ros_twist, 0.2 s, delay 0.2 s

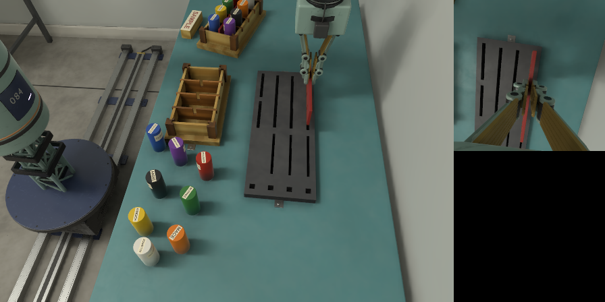R 1061 85 81, 1 0 -100, 100 2 1, 5. Camera 968 -684 775, -13 56 -82, 99 14 -5

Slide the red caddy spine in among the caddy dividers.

twist: {linear: {x: -0.221, y: -0.029, z: 0.043}, angular: {x: 0.00, y: 0.00, z: 0.00}}
gripper: {position: 0.000}
